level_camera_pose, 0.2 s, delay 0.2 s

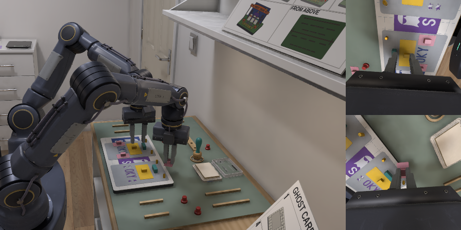R 27 563 964, 1 100 0, 98 -1 -21, 11. L -89 558 1085, 0 100 0, -96 0 -30, 29. Base. Camera 626, 3 39 92, 100 -7 0
R507641491501600500598499479011 L478640521500600500404500470029 B500500500

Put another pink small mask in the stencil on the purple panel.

R490641479500600500570500428008 L497640543500600500404500472029
